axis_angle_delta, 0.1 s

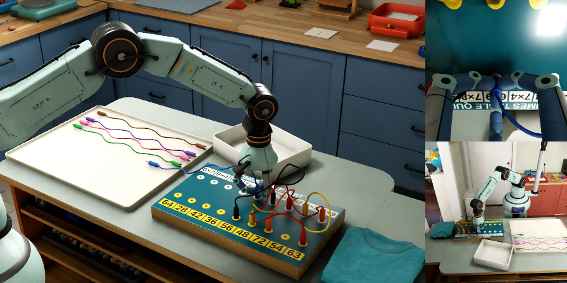R 474 -392 854, 1 0 -100, 50 87 1, 7, tips 0 -11 132, 10 5 132, -11 6 132. Base. Camera -552 -984 1669, 71 50 -49, 57 -82 -2

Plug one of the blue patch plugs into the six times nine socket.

position: 0.0 0.0 1.0; rotation: -0.61 -0.79 0.04 0.2; gripper: 0.9; thumb: 0.0 1.8 -1.6; index: -2.4 -1.3 -2.5; middle: 2.5 -1.4 -2.5
base: 0.0 0.0 0.0
